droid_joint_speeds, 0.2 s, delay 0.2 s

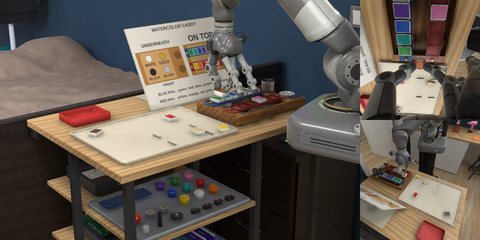R joints -37 37 -69 113 22 70 126, 524 -138 118, 1 0 -100, -96 28 -1, 16, tips 0 -22 176, 30 113 166, 0 18 178, -30 114 166. Torso joints 703. Camera -444 1458 639, 55 -77 -33, -82 -58 -1

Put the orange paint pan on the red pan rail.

[0.19, -0.04, 0.06, 0.26, 0.17, -0.30, -0.26, 0.99, 0.000, 0.000, 0.000, 0.000, 0.000, 0.000, 0.000, 0.000, 0.000, 0.000, 0.000, 0.000, 0.001]
